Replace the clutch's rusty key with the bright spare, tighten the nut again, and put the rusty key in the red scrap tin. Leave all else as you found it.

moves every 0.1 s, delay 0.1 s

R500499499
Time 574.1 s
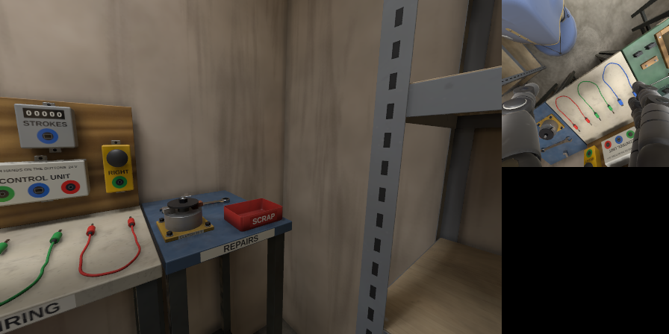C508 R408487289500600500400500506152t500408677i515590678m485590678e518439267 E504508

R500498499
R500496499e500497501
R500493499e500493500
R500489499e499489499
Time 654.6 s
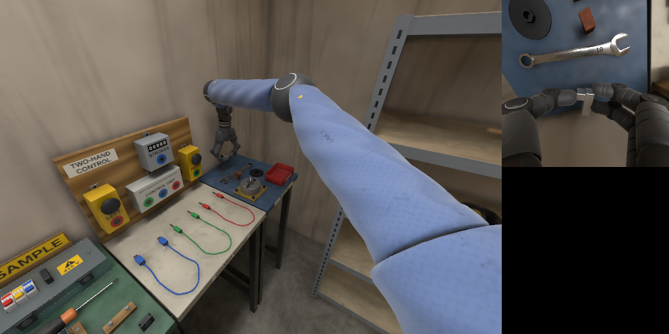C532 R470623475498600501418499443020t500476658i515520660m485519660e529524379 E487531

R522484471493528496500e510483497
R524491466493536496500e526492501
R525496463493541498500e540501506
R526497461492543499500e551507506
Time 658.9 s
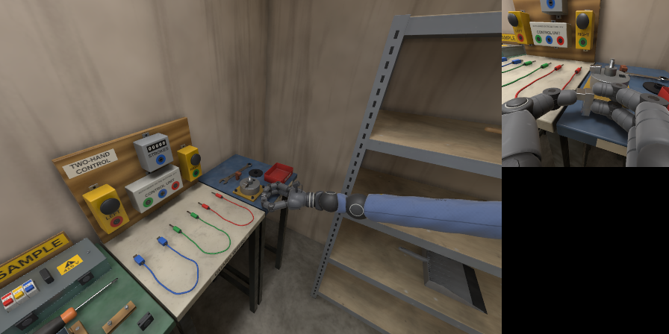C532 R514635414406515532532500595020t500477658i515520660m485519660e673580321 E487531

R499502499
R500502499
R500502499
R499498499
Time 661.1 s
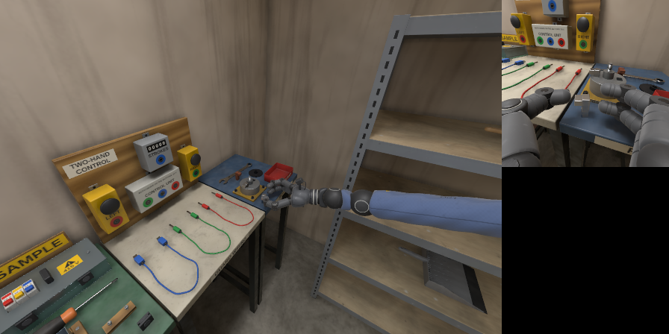C532 R517629413407519531531500595043t500466659i515532660m485532660e676576317 E487531

R500476500496492484500
R499480500495490479500
R498483500495488477500
R498486501496486475500e476476540
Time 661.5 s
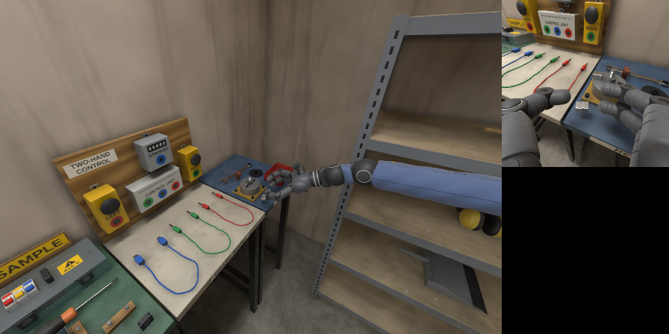C532 R517621413412544517518499598043t500466659i515532660m485532660e673568323 E487531

R498487502497483474500e468470548
R497489502499480474500
R497491501500475474500
R495490501502470476500
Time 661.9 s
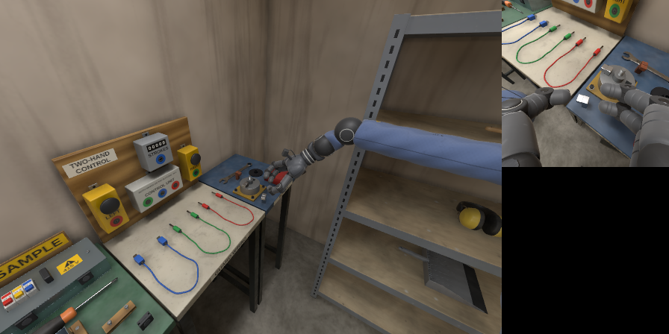C532 R517618413427569497495498600043t500466659i515532660m485532660e663559337 E487531

R495495501505467478500
R495497501507465480500e434453549
R495498500509464481500
R495498500511463482500
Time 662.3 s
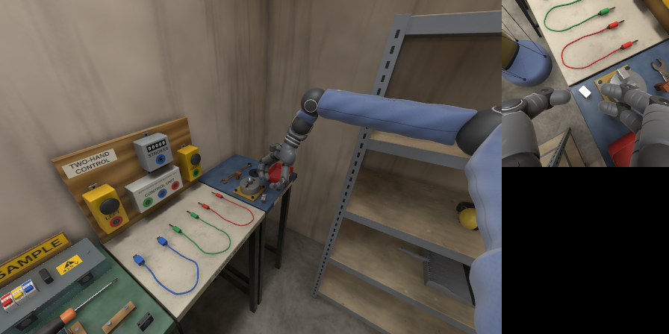C532 R517618413461589476444498583043t500466659i515532660m485532660e633538362 E487531

R495499499512463484500
R496499499513461488500e452466518
R496500498513458491500e460467511
R497500498511455494500e465470508
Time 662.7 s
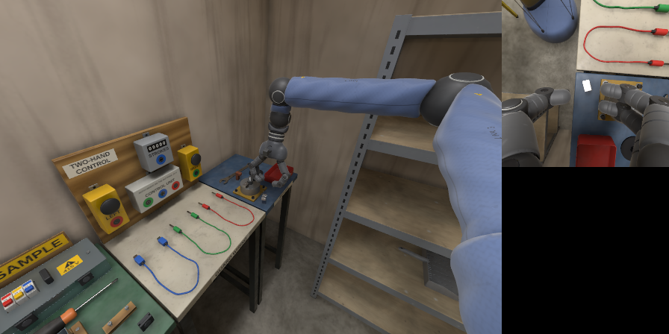C532 R517618413489597480408498539043t500466659i515532660m485532660e614523369 E487531

R497501498508451497500
R498501499506449499500e474470501
R499502498504451499500e477467497
R498499498503452500500
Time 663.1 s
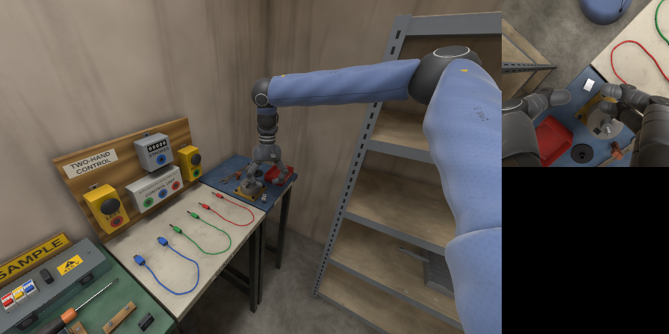C532 R516620413503599487403499477043t500466659i515532660m485532660e606514370 E487531

R498500498502450501500e489485498
R500501499502448502500
R500501498502447502500
R499501497502447503500e502491495
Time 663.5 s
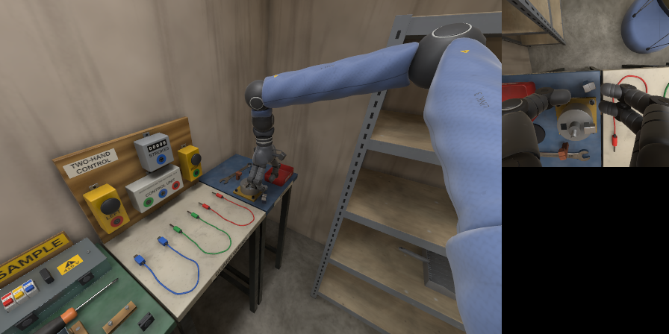C532 R517620413508600496453500412043t500466659i515532660m485532660e601504368 E487531

R499500498501447503500
R500500498500448503500
R500500498499451502500e507495495
R500501499499454502500
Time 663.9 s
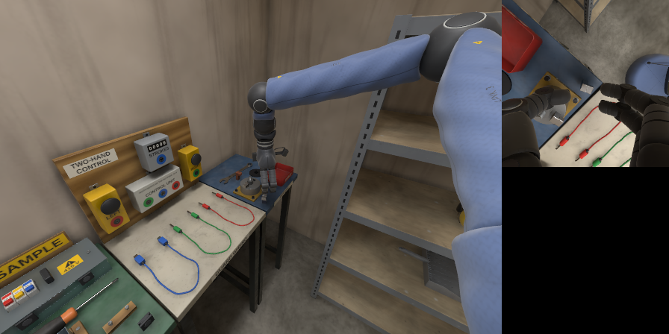C532 R516621413505600501526500404043t500466659i515532660m485532660e604500365 E487531

R499500499499455502500
R500502499499454502500
R500503499498454502500
R500505499498461502500
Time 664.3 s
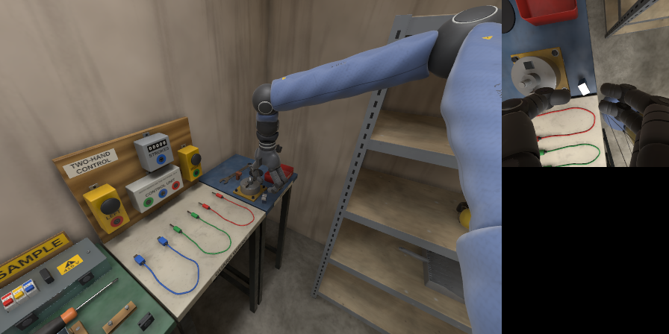C532 R516623413502600502581500441043t500466659i515532660m485532660e606499364 E487531

R499506499498471501500
R499507499499483501500
R499505499500492500500
R499502498
